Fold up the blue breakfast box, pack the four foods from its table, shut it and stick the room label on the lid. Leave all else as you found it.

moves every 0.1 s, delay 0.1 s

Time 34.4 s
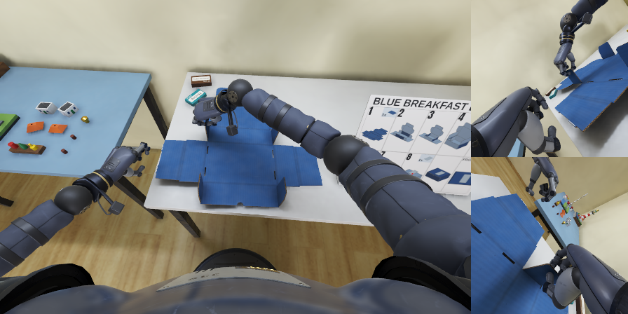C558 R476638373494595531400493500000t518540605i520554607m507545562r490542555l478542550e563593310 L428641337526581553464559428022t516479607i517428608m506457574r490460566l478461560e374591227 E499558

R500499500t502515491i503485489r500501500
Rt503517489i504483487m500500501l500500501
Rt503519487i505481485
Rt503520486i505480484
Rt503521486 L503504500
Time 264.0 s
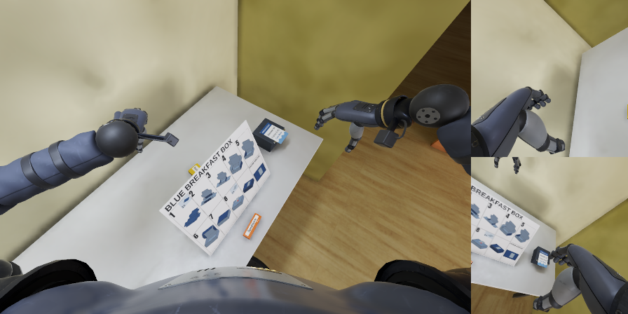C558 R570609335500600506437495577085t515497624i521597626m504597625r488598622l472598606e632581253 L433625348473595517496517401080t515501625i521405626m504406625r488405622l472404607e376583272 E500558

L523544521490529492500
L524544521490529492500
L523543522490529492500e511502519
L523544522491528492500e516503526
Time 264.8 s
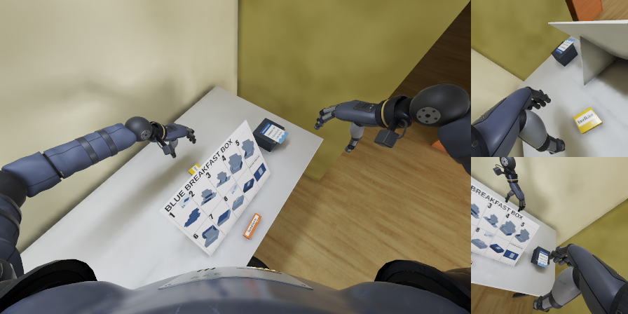C558 R570609335500600506437496577085t515497624i521597626m504597625r488598622l472598606e632581253 L452667363499600500430499429080t515501625i521405626m504406625r488405622l472404607e391590287 E500558

L505539497
L502524497
L500512499
L500504500
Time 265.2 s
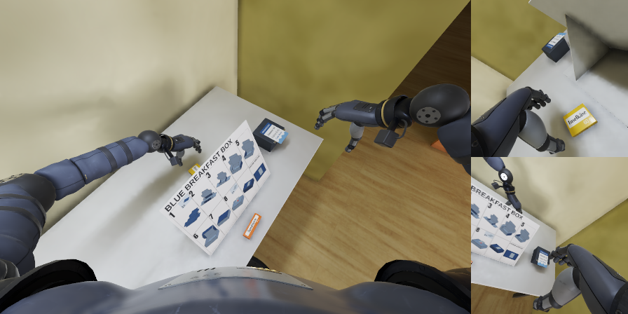C558 R570609335500600506437495577085t515497624i521597626m504597625r488598622l472598606e632581253 L454680363500600500429500430080t515501625i521405626m504406625r488405622l472404607e396596288 E500558

hold
hold
hold
hold
L503510495t500501500m500499500
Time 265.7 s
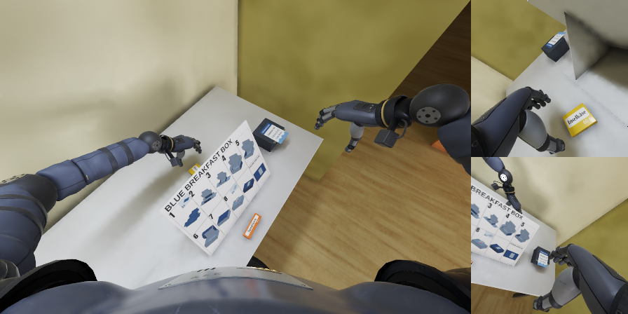C558 R570609335500600506437496577085t515497624i521597626m504597625r488598622l472598606e632581253 L454680362500600500429500430080t515501625i521405626m504406625r488405622l472404607e396596288 E500558

L507521490500499500500r500499500
L510529487500498500500
L510531488500498500500
L509529489
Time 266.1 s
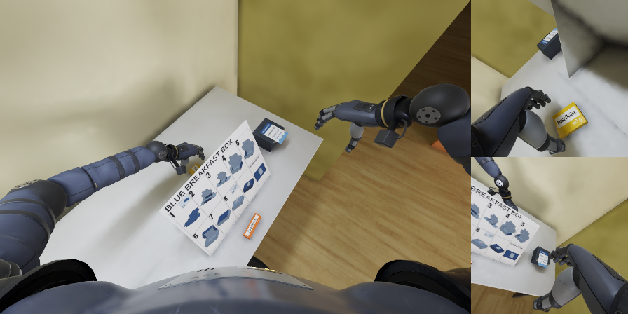C558 R570609335500600506437496577085t515497624i521597626m504597625r488598622l472598606e632581253 L458693357500600500431500428081t515502625i521405626m504405625r488405622l472404607e400602286 E500558

L506523492e511509500
L505516495e508505501
L504511497e507504500
L501506498
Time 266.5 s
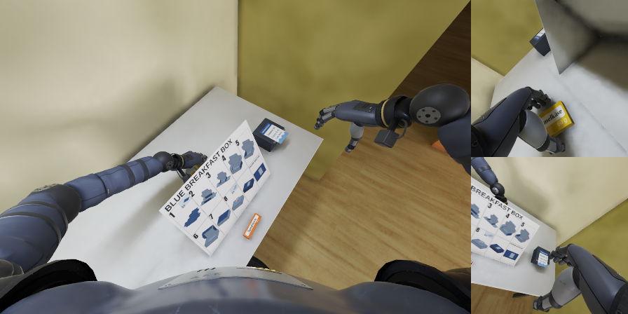C558 R570609335500600506437496577085t515497624i521597626m504597625r488598622l472598606e632581253 L460700355500600500431500428081t515502625i521405626m504405625r488405622l472404607e405605286 E500558

hold
L500500500
Lt500496500i500504500m500505500r500504500l500504502
hold
Lt500496500m500505500r500504500l500504502
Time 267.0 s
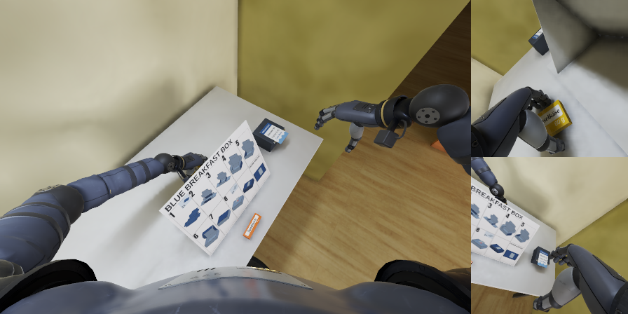C558 R570610335500600506437496577085t515497624i521597626m504597625r488598622l472598606e632581253 L460700355500600500431500428074t515498625i521409626m504409625r488408622l472407608e405605286 E500558

Lt500499500i500499500m501500500r500504500
Lt500495500i500502500m500501500
Lt500498500m500501500
Lt500495500i500502500m500502500
Lt501488500i500506500m500505500
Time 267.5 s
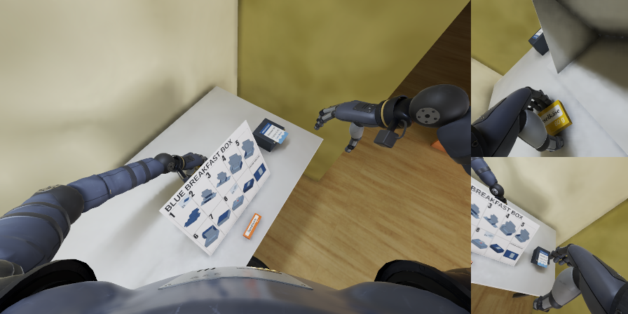C558 R570610335500600506437496577085t515497624i521597626m504597625r488598622l472598606e632581253 L460700355500600500431500428069t515495625i521411626m504411625r488411622l473411609e405605286 E500558

Lt500496500i500503500m500505500r500505500l500503500
Lt500497500i500503500m500505500l500503500
Li500504500m500504500r500505500l499502500
Lr500503500l499498499
